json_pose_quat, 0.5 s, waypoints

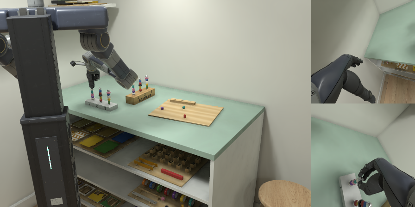R 575 -152 121, 0 -1 -100, 100 -1 0, 8, tips 15 34 124, 24 59 126, 6 56 125, -10 40 58, -22 40 53. L 495 182 246, 0 0 -100, -100 0 0, 96, tips 15 12 123, 21 -106 124, 4 -106 125, -13 -107 122, -28 -104 102. Base. Camera -1255 -245 683, 92 -15 -36, -17 -98 -2
{"right": {"position": [0.575, -0.152, 0.121], "rotation": [0.003, 0.712, 0.703, 0.000], "gripper": 0.008, "thumb": [0.015, 0.034, 0.124], "index": [0.024, 0.059, 0.126], "middle": [0.006, 0.056, 0.125], "ring": [-0.010, 0.040, 0.058], "little": [-0.022, 0.040, 0.053]}, "left": {"position": [0.495, 0.182, 0.246], "rotation": [0.000, 0.707, -0.707, -0.001], "gripper": 0.096, "thumb": [0.015, 0.012, 0.123], "index": [0.021, -0.106, 0.124], "middle": [0.004, -0.106, 0.125], "ring": [-0.013, -0.107, 0.122], "little": [-0.028, -0.104, 0.102]}, "base": [0.000, 0.000, 0.000]}

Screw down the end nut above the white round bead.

{"right": {"position": [0.574, -0.151, 0.121], "gripper": 0.021, "thumb": [0.015, 0.029, 0.124], "index": [0.024, 0.065, 0.126], "middle": [0.006, 0.066, 0.125], "ring": [-0.009, 0.041, 0.063], "little": [-0.022, 0.040, 0.056]}}
